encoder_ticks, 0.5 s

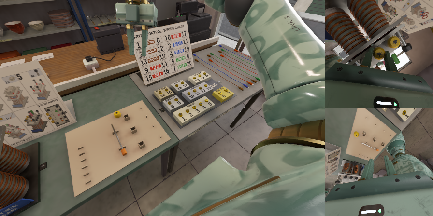R joints 121 32 -101 66 -97 130 35, 532 -191 327, -28 26 -92, -70 -72 1, 30. L joints 86 71 -98 56 -36 101 -9, 520 442 188, 30 -92 -25, 67 2 74, 32. Torso joints 293. Base. Camera 149 -38 518, 54 -35 -76, -54 -84 0
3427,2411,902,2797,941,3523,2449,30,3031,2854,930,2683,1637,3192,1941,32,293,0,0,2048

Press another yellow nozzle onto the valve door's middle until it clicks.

3428,2419,902,2801,942,3522,2445,30,3032,2866,937,2764,1656,3126,1982,22,293,0,0,2048
